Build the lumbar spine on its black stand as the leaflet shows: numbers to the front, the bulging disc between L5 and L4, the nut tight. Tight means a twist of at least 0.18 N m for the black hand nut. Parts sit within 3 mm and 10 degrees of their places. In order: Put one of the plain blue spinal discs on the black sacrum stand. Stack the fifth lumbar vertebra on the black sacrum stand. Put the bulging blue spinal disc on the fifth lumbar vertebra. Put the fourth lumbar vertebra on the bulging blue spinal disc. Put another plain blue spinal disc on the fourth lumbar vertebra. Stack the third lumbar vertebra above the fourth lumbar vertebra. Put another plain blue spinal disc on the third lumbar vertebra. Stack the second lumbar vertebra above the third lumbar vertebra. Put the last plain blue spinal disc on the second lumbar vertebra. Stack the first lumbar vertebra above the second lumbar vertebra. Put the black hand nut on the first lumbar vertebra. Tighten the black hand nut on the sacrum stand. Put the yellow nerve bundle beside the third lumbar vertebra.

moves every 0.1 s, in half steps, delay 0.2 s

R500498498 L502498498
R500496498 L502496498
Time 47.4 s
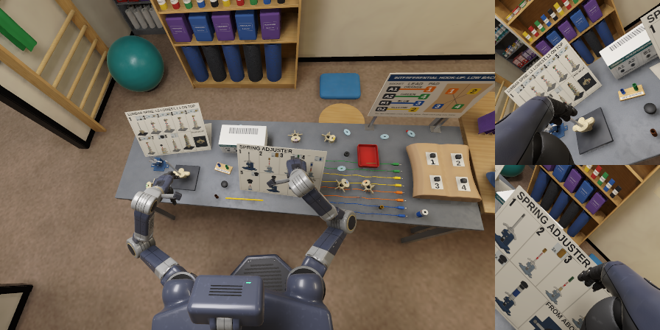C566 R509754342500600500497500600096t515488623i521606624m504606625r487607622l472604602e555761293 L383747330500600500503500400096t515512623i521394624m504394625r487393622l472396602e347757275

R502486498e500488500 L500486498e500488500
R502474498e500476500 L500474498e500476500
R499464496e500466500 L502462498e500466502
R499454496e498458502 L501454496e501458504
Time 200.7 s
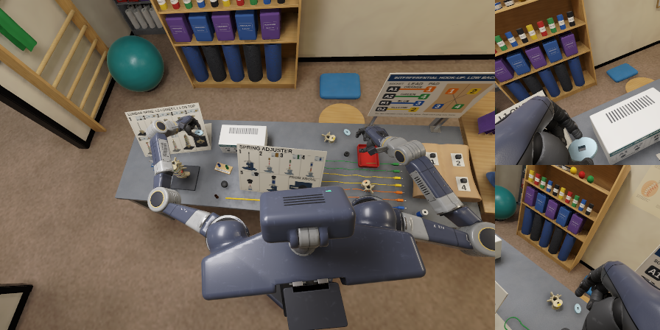C566 R575740369473595513488483598030t515516625i515578626m507543574r490540566l478539559e630702267 L395753402537593495486500401017t515478624i515435625m507457567r490459560l478460555e386712303

B494533538
B495525529
B496517519
B498508510
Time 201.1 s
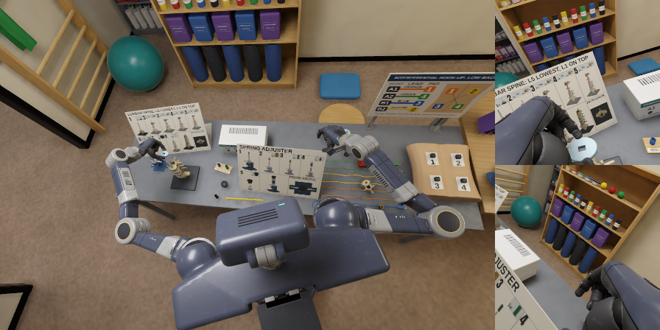C566 R540740371471595509474483595030t515516625i515578626m507543574r490540566l478539559e609702279 L357753377538593500501500400017t515478624i515435625m507457567r490459560l478460555e363712279

hold
hold
hold
hold
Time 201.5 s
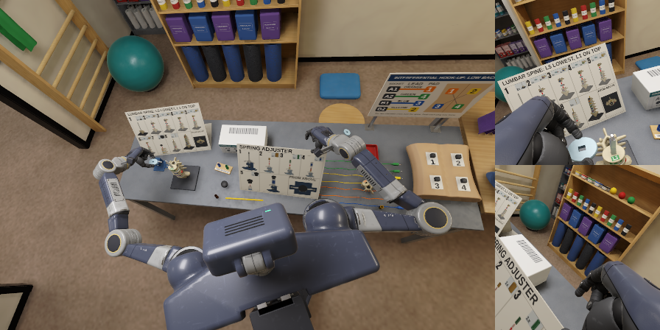C566 R531741371471595508470483594030t515516625i515578626m507543574r490540566l478539559e604702281 L348753370538593502505500400017t515478624i515435625m507457567r490459560l478460555e358712272

hold
hold
hold
hold
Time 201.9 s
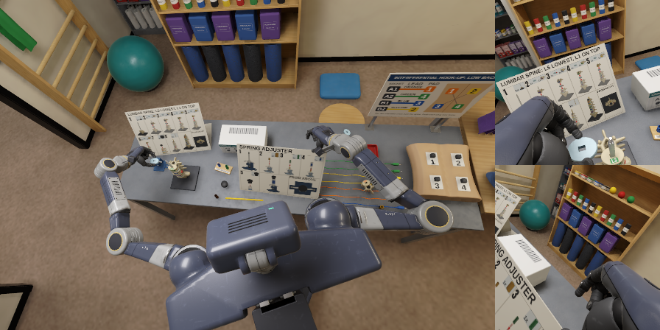C566 R532741371470595508470483594030t515516625i515578626m507543574r490540566l478539559e604702281 L348753371537593502505500400017t515478624i515435625m507457567r490459560l478460555e358712272

L504498499
L510498500
L518500501500502500500
L527500502
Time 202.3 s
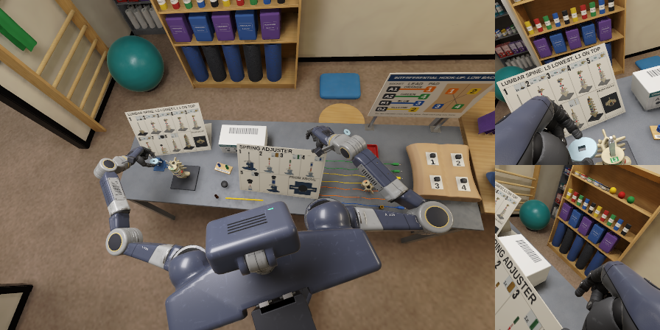C566 R532741371470595508470483594030t515516625i515578626m507543574r490540566l478539559e604702281 L349752371537593502505500400017t515478624i515435625m507457567r490459560l478460555e358712272

L533500503500502500500
L535500504500502500500
L536502506500502500500
L529502503500502500500
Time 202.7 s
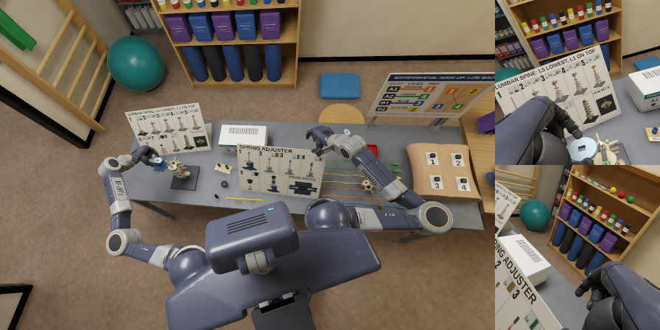C566 R532741371470595508470483594030t515516625i515578626m507543574r490540566l478539559e604702281 L354753371537593501503500400017t515478624i515435625m507457567r490459560l478460555e358712271

L520504501500502500500
L510504500
L504504499
L502506498
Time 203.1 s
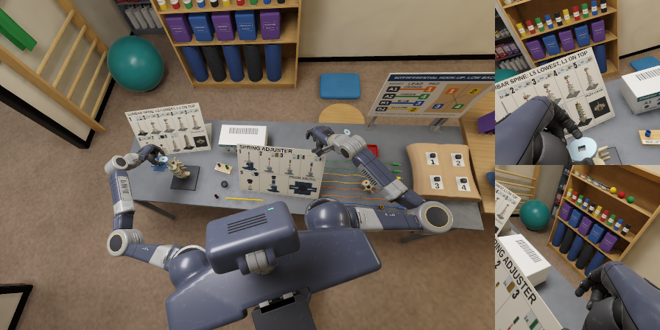C566 R532741371470595508470483594030t515516625i515578626m507543574r490540566l478539559e604702281 L360754373537593500502500400017t515478624i515435625m507457567r490459560l478460555e358714271

L502506498
L502506498
L502506498
L500506498e500496502
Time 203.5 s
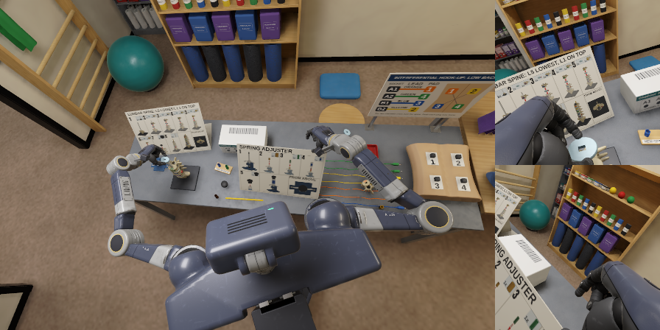C566 R532741371470595508470483594030t515516625i515578626m507543574r490540566l478539559e604702281 L361755373537593500502500400017t515478624i515435625m507457567r490459560l478460555e358714271

L500506498
hold
hold
hold
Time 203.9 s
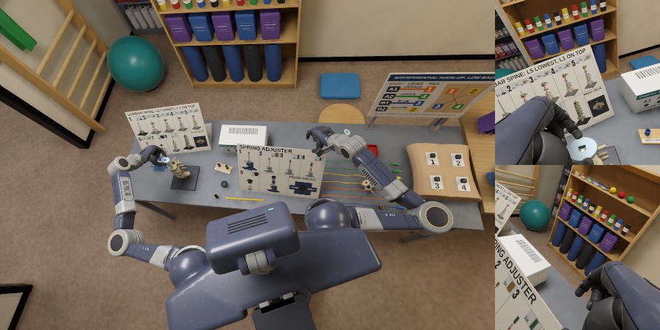C566 R532741371470595508470483594030t515516625i515578626m507543574r490540566l478539559e604702281 L361756373537593500502500400017t515478624i515435625m507457567r490459560l478460555e358714271

L502506498
L502512498
L500516498
L500514498
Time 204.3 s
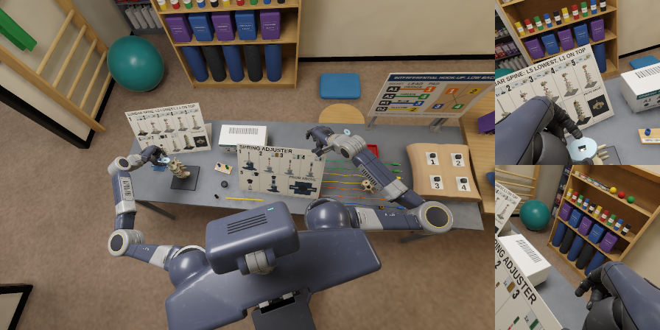C566 R532741371470595508470483594030t515516625i515578626m507543574r490540566l478539559e604702281 L361757373537593500502500400017t515478624i515435625m507457567r490459560l478460555e358715271

L502514498
L502516498
L502526498
L502536498t502495499
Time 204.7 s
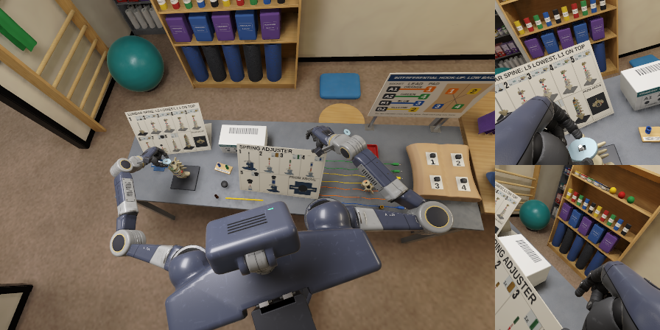C566 R532741371470595508470483594030t515516625i515578626m507543574r490540566l478539559e604702281 L361761373537593500502500400017t515478624i515436625m507457567r490459560l478460555e358717271

L502544498
L502546498
L502538498e505516507
L502526498e503506504
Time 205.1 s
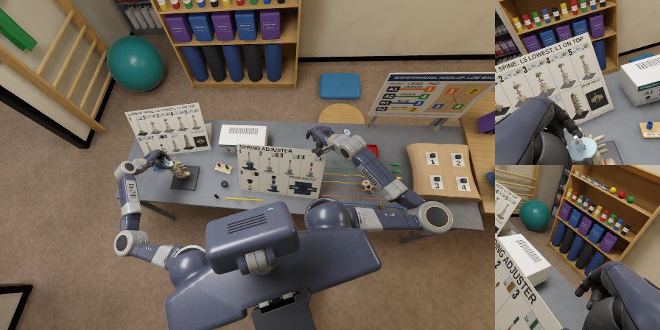C566 R532741371470595508470483594030t515516625i515578626m507543574r490540566l478539559e604702281 L361769373537593500502500400017t516478624i515435625m507457567r490459560l478460555e359721271

L502516498
L502508498500498500500
hold
hold
